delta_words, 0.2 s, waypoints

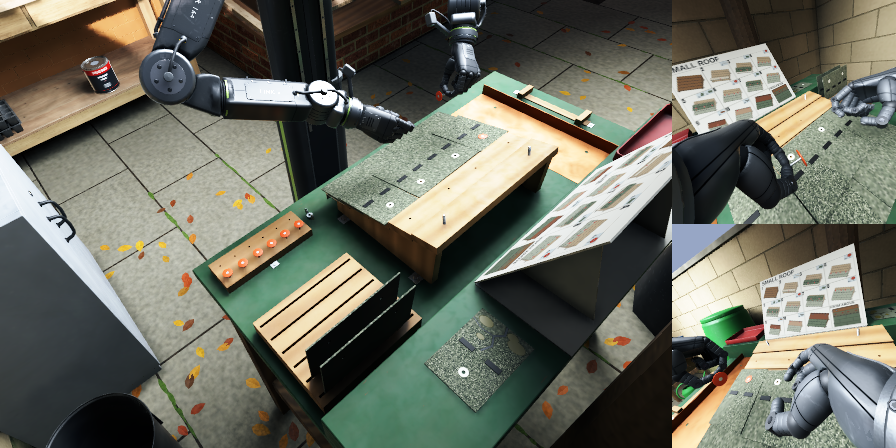R 104 618 815, 65 52 56, 65 0 -76, 14, tips 14 20 91, 14 58 92, 5 36 62, -9 34 55, -18 33 50. L 208 613 889, -39 89 -23, -36 8 93, 0, tips 16 -32 91, 16 -43 92, 5 -37 53, -8 -36 47, -19 -35 43. Base. Camera 1625, -6 76 65, 100 8 0

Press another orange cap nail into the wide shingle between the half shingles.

R up 1 tipnear 1 close 1t500500501i500500500m500500500r500500500l500500500 L left 24 down 9 near 17 tipnear 4 ccw 6 tipleft 9 open 1t501495497i501506496m500500502r500500501l501500501 B501500501
